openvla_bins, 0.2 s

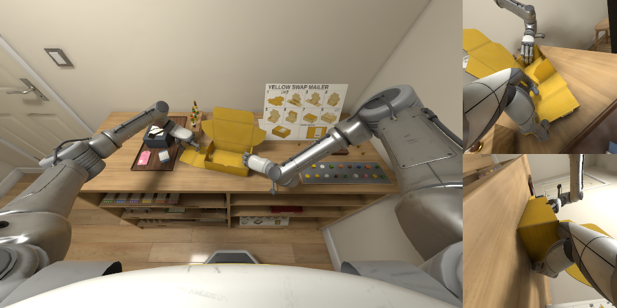R 94 35 791, -9 -15 98, -92 -36 -14, 12, tips 16 35 134, 24 62 133, 6 64 135, -11 69 132. L -215 -21 818, 13 63 76, -97 -9 24, 40, tips 13 -10 127, 17 -85 126, 7 -47 81, -11 -44 71. Base. Head 0 52. Camera 666, 0 -61 -79

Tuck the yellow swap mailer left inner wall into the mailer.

128 128 128 128 128 128 24 128 128 128 128 128 128 128 128 128 128 128 128 132 123 120 128 128 128 61 129 126 127 128 128 128 128 128 128 128 128 128 128 128 128 128 128
